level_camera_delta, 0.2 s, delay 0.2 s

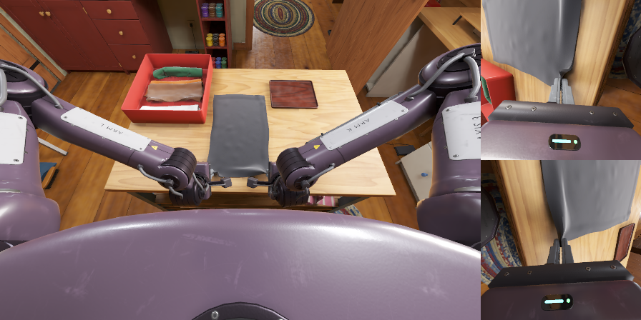R 105 575 247, -9 81 58, 0 -58 81, 4. L -110 576 248, 9 80 59, 1 59 -81, 3. Base. Head 0 63. Camera 604, 0 89 46, 100 0 0

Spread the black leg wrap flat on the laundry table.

R500497499500500500522 L500498500500500500523 B500500500 E500500
